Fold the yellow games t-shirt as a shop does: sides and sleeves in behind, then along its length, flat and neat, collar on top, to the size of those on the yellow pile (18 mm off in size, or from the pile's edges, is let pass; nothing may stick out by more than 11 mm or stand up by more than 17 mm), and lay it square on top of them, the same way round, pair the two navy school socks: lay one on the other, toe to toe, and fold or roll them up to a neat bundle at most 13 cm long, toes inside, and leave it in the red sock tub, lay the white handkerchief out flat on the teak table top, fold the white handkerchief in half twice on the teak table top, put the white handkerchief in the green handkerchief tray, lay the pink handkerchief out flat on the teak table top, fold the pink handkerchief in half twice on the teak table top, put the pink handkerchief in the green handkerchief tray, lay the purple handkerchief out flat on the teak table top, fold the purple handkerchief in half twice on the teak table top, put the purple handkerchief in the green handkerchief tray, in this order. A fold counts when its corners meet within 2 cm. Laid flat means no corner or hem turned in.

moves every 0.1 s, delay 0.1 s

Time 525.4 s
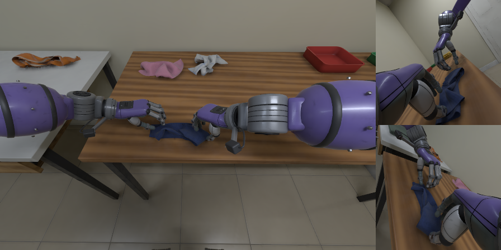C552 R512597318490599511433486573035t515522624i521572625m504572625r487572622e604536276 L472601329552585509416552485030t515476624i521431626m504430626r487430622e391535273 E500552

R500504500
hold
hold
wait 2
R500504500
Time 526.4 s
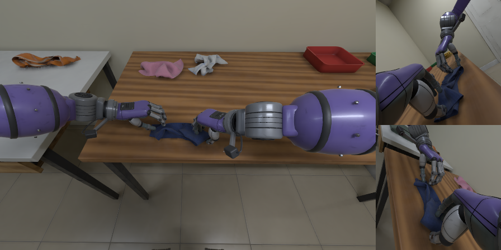C552 R512602317491599510433486573035t515522624i521572625m504572625r487572622e604539276 L472602329551585509416552485029t515474625i521431626m504430626r487430622e391536273 E500552

R500507500
R500505500 Lt501504500
Rt500502500i500498500m500498500r500498500
R500501501t500504500r500495500
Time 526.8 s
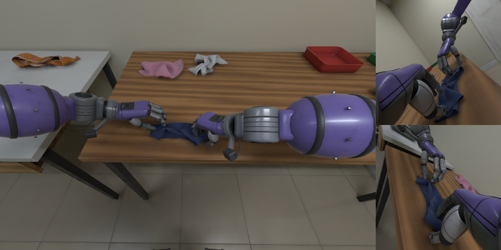C552 R512605317490599510433486573035t515522624i521572625m504572625r487572622e604541276 L472602329551585509416552485029t515475624i521431626m504430626r487430622e391536273 E500552

R499500502t501514497i500493499m500496499r500495500
R498500503t500503500i500496500m500496500r500497500
R498501503t501509498i500494499m500497499r500497500e497497504 Lt500504500
R498501502t502521492i500487496m500492498r500496500
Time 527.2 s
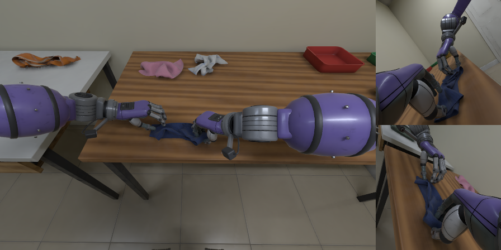C552 R511604318490599510433486573022t515530623i521567625m504567625r487567622e603541276 L472602329552585509416552485030t515475624i521431626m504430626r487430622e391536273 E500552

R498501502t505537482i499478492m500488496
R498501502t504533483i499479492m500488496r500497500
R498501502m501491497r500497500 Lt500504501
R498501502i500479492m501491497r500496500
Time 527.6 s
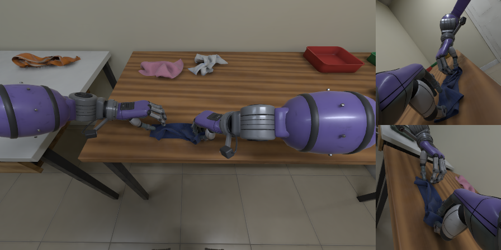C552 R510605319490599510433486573002t516544619i520561624m504561623r487563622e602540278 L472602329552585509416552485030t515476624i521431626m504430626r487430622e391536273 E500552

R498501503t505527484i500477491m501489497r500496500
R498501503t505528483i500476490m500489496r500496500
R498501502t505529483i501476490m500489496
Rt505530482i502475489m500489495r500498500
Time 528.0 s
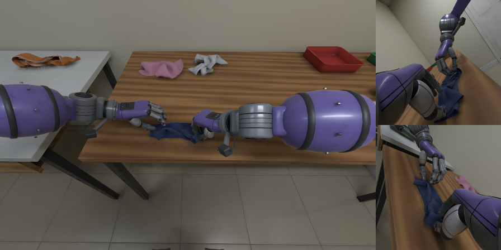C552 R510605320491599510433486573001t516544620i520561624m504559624r487558622e601540278 L472602329552585509416552485030t515476624i521431626m504430626r487430622e391536273 E500552

R499502501t504530482i498475489m501488495r500498500
hold
Ri500474489
Rt504531481r500499500
Rm500488495
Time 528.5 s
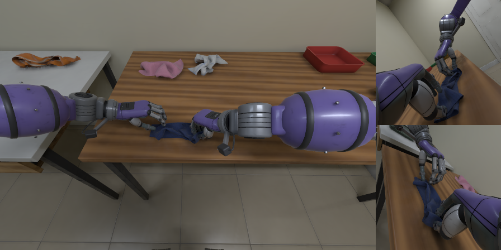C552 R509605320490599510433486573000t517544620i522561625m504558624r487556622e601541279 L472602329552585509416552485030t515476624i521431626m504430626r487430622e391536273 E500552

Ri500474488r500499500
Rt505532481i501473488 Lt501504502
Rm501488495r500499500
Rr500499500
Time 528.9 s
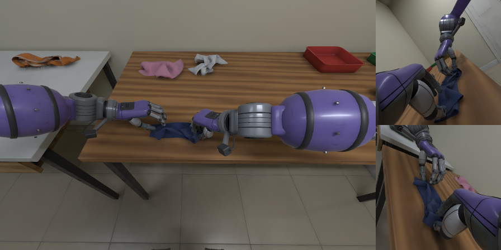C552 R509604320490599510433486573000t517544621i521561625m503558624r487555622e601541279 L472602329552585509416552485030t515476624i521431626m504430626r487430622e391536273 E500552

Rt505533480i499472487m501487494r500498500
R500502500 Lt500504500
R500498500500499499500
R499494500499498499500
R498491501499497499500m502487494 Lt500505500
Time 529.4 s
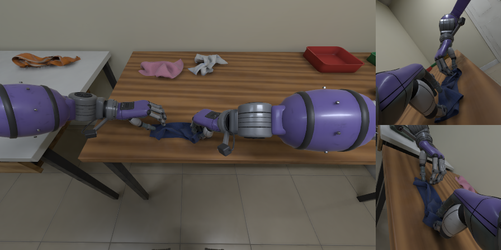C552 R509604320491599510432486572000t516545621i520561626m503558625r487553622e601540279 L472602329551585509416552485030t515475625i521431626m504430626r487430622e391536273 E500552

R498489501499496499500
R497488501498495498500
R497488502498495498500i499471487
R495487503497493496500
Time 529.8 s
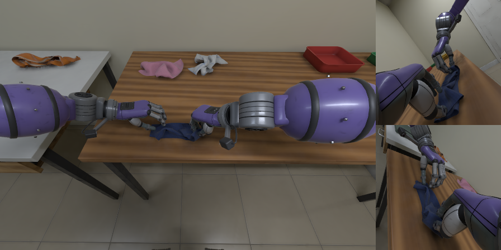C552 R508600320492599508428489569000t517545621i520561626m505557625r487553622e600536280 L472602329551585509416552485030t515476624i521431626m504430626r487430622e391536273 E500552

R492486504496491494500m500487494e487474513
R488484505495490493500t504534479m500486494r500499500
R485483506495490493500 Lt500504500
R483485506495489493500i498471486
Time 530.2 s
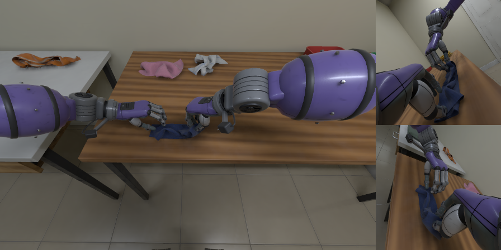C552 R505594322499600502420498560000t518544621i521561626m504556625r487553622e595526285 L472602329552585509416552485030t515476624i521431626m504430626r487430622e391536273 E500552

R481487506495489492500t504535478i498470486m501487493r500499499 L499501499
R480491506495489491500 L492496499
R479495506495488491500r500499500 L483490500t500505501i500499500
R478499505496487490500 L477487500500498500500
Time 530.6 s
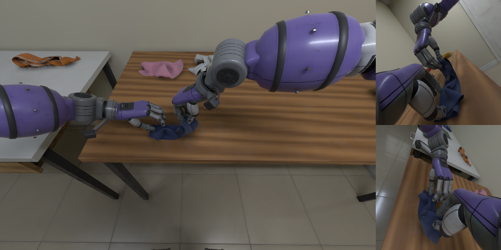C552 R498588324511599495412512545000t518545621i521561626m503555625r487551621e583519292 L471602329551585509416552484032t515477624i521431626m504430626r487430622e390535272 E500552

R478502504497486489500e461495514 L476487501499495502500t500499500i500499500m500499500r500499500
R477503504497486489500 L474487502498494503500
R478503504497486489500 L474487503499493503500i500499500m500498500r500498500
R479505503497487489500 L473488504499493503500i500499500
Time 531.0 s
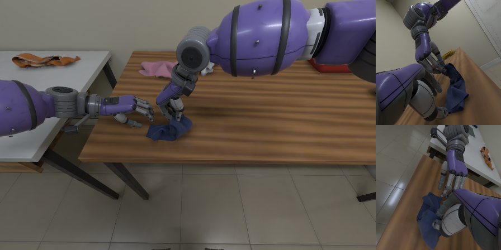C552 R489588326528596494408528526000t519546621i521561626m503554624r487551622e566518299 L460596330549587511416550479034t515479625i521430626m504430626r487429622e386531266 E500552

R481504502498487490500 L473489505498493504500i500498500
R484505500499488491500 L473489506498493504500t500501500m500499500r500499500
R486507500500489492500 L473489507499493504500
R488509499500491493500i499469485 L472491507499493503500i500499500m500499500r500499500
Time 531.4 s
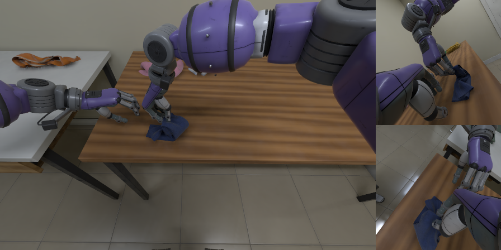C552 R482590327543590497410543507000t519546621i521562627m503553624r487551622e550520301 L449591332543589514416545469036t515478624i521428626m504428626r487428622e382527260 E500552

R489510499500492493500 L473492508499494503500e495499489
R491511499501492493500 L474493508499495503500t500501500i500499500m500499500r500499500e496500491
R492511499501492494500 L476493507499495503500
R494510499500493495500 L477493507499495503500t500501500i500499500m500499500r500499499
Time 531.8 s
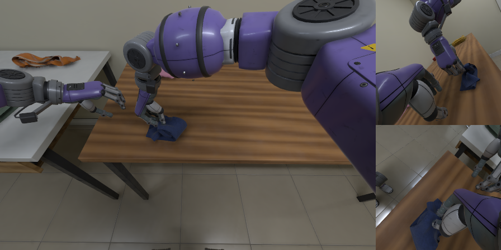C552 R478594327552585503415552495000t520546621i520562626m503553624r487551622e539523301 L437588335537591517418541461037t515479624i521427626m504427626r487427622e380525255 E500552

R495510499500494495500e486512498 L479494507499496502500t500501500
R496506499501496497500e492510499 L486496505499497501500r500499500
hold
hold
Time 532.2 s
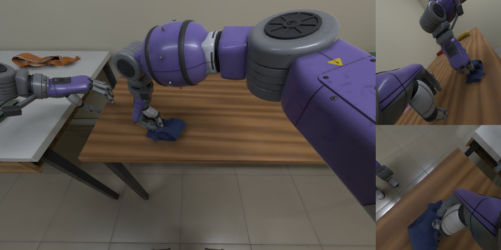C552 R476598327557582508419558488000t520546621i520562626m503553624r487551622e533527300 L428585338534592518419538455039t515480624i521426626m504426626r487426621e379524254 E500552

hold
R498500500499499500500
R495498499499497501500e497506500
R493498498500496501500e498506499
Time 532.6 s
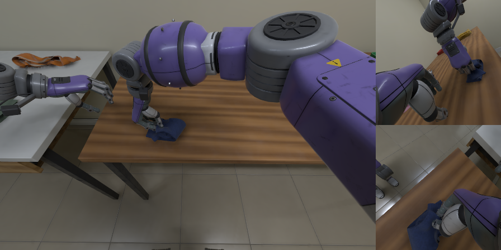C552 R475598327557582509419558487000t520546621i520562626m503553624r487551622e532527300 L428585338533593518419538455039t515480624i521426626m504426626r487425622e379524254 E500552

R492498498500495501500e496506499
R490498497500494501500e493507499
R490499497499494501500e494507498
R489499497499495502500e493506498 L500500500
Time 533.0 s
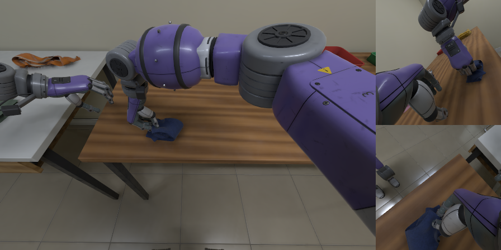C552 R471597326555583512419556481000t520546621i520562626m503553624r487551622e530530300 L428585338533593518419538455039t515480624i521426626m504426626r487425622e379524254 E500552

R489501497500495502500e493507498
R490503498500495501500e494508497
R492503498500496501500e494508498
R493503498500496501500e495508498
